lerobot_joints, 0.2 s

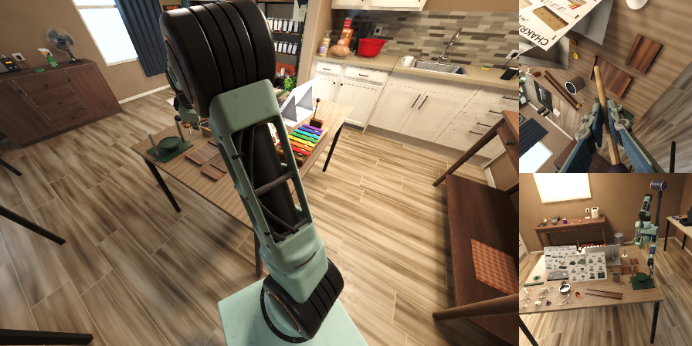R joints -19 24 -14 89 -3 31 -59, 703 67 1117, 59 -4 -80, -75 34 -57, 10. Torso joints 356. Base. Camera -6 101 1494, 64 -29 -71, -42 -91 0
{"j1.pos": -19.0, "j2.pos": 24.4, "j3.pos": -13.7, "j4.pos": 88.9, "j5.pos": -3.0, "j6.pos": 31.5, "j7.pos": -58.9, "grip.pos": 7, "t1.pos": 355.9, "forward.pos": 0.0, "left.pos": 0.0, "turn_left.pos": 0.0}

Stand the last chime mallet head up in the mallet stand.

{"j1.pos": -19.0, "j2.pos": 24.3, "j3.pos": -13.7, "j4.pos": 89.0, "j5.pos": -3.0, "j6.pos": 31.4, "j7.pos": -59.0, "grip.pos": 0, "t1.pos": 355.9, "forward.pos": 0.0, "left.pos": -0.4, "turn_left.pos": -0.1}
